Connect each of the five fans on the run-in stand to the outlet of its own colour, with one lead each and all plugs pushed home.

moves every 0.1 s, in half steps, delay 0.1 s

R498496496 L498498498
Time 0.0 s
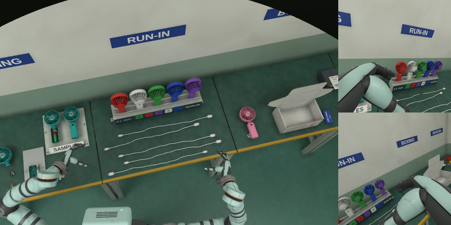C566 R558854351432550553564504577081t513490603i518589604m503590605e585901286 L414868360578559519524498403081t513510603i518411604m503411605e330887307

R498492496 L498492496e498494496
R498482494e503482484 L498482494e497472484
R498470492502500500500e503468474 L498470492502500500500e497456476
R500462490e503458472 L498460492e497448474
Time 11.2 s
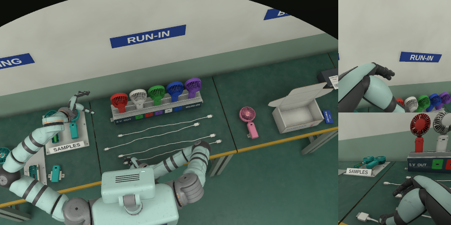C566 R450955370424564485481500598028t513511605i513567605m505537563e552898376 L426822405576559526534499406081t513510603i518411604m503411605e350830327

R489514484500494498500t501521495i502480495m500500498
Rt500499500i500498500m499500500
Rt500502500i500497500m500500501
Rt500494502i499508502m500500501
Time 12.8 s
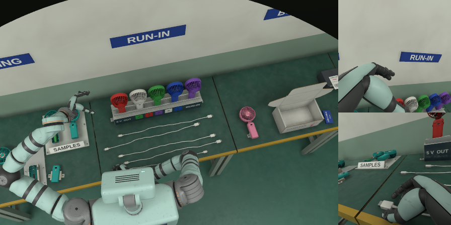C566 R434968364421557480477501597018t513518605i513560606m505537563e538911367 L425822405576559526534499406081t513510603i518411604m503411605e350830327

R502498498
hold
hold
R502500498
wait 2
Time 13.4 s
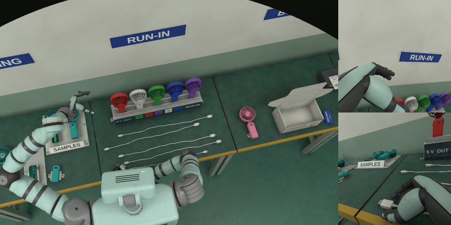C566 R434969364421558480477501597018t513518605i513560606m505537563e537911367 L425822405576559526534499406081t513510603i518411604m503411605e350830327

R500498498
hold
hold
R502500500
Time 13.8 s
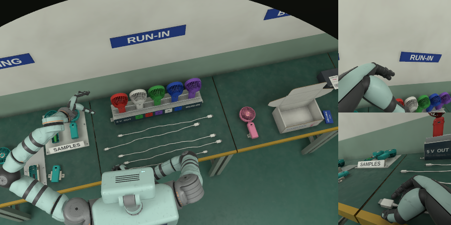C566 R434969364421558480477501597018t513518605i513560606m505537563e537911367 L425822405576559526534499406081t513510603i518411604m503411605e350830327

hold
hold
R502498498
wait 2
R502500498t500507500i500493500
Ri501489500
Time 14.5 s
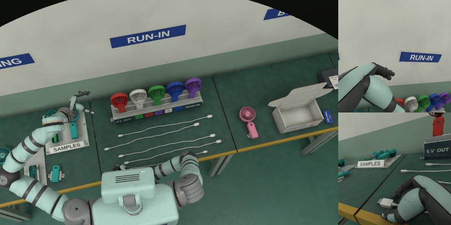C566 R434969364421558480477501597018t513518605i513560606m505537563e537911366 L426822405576559526534499406081t513510603i518411604m503411605e350830327

Rt500507500i500493500
Rt499506499i500492499
Rt499506499i500495499
Rt500505499i501491498m500500499
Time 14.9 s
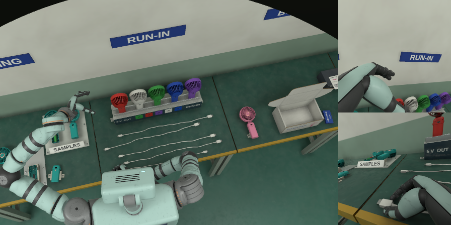C566 R434969364421557480477501597007t513526605i513554606m505537563e537911366 L426822405576559526534499406081t513510603i518411604m503411605e350830327

Rt501509497i502486496m500500497
Rt501515494i503482493
Rt501516494m500500497
Rt501514496i502485495m500500497
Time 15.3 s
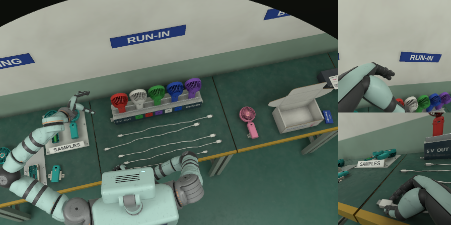C566 R434970364421558480477501597005t513527604i514551606m505537560e537911366 L426822405576559526534499406081t513510603i518411604m503411605e350830327

Rt500508498i500490497
Ri500491497m500500497
hold
R502496500t501511497i502488496m500500498
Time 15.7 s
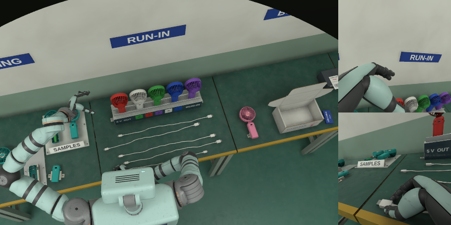C566 R434970364421557480476501597005t513526604i513551606m505537557e537911366 L425822405576559526534499406081t513510603i518411604m503411605e350830327

R506482502t501512496i502487495m500500498
R510466506500504502500t501511497i502489497m500500498
R517462519500516502500t500507498i501492498
R527464531500528500500m500501499
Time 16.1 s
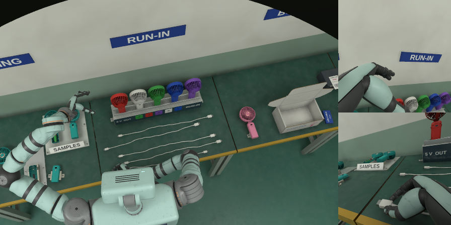C566 R435965365420557482479501598005t513526604i514551606m505537554e538910368 L425822405576559526534499406081t513510603i518411604m503411605e350830327

R531466535500534500500t501508498i501491497
R533472537500536500500t501510497i501489496
R533476539500536502500t501511497i501488496m500500499e510502494
R534480543500536502500t501513496i502487496
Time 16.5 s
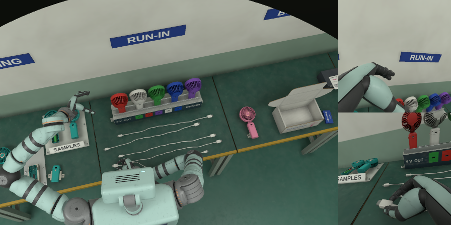C566 R442959374418557503505502600006t513526604i513551606m505538553e543910367 L426822405576559526534499406081t513510603i518411604m503411605e350830327

R534484547500536500500t501515495i502486495
R534488547500536500500t502516495i503485494
R534492547502536500500
R536494549502536500500
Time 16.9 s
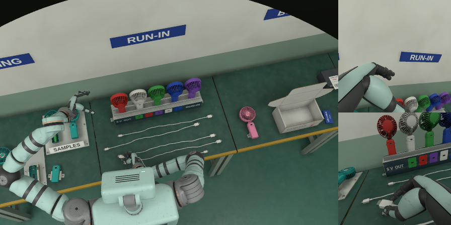C566 R450956386422557525532502595005t513526604i513550606m505538553e545910366 L426822405576559526534498406081t513510603i518411604m503411605e350830327

R536496549500534500500
R534496549500534500500
R534496549502536500500
R534496549502536500500
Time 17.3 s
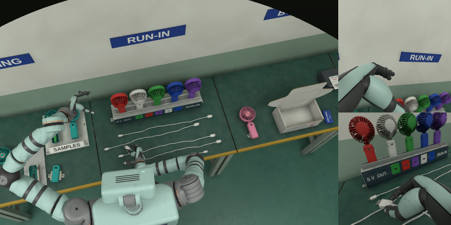C566 R458956398431557544555502583005t513527604i514551606m505538553e545912364 L426822405576559526534499406081t513510603i518411604m503411605e350830327

R532496549500536500500e482500505
R532496549500536500500e480498509
R532496549500536500500e480498505
R534496549500536500500t502514496i501486495e478498505
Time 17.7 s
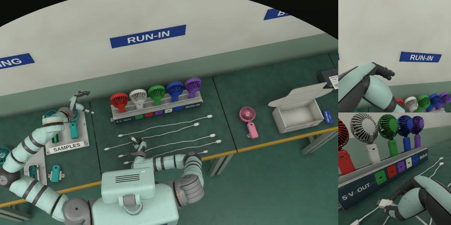C566 R465955410446557562576502565005t513527604i514551606m505538553e542912365 L426822405576559526534499406081t513510603i518411604m503411605e350830327

R534496551500536500500t502512496i501488496e476496509
R532496553500534500500t502511497i501489497
R524500553500534500500t501510497i501491497
R516504553500536500500t501508498i501492498
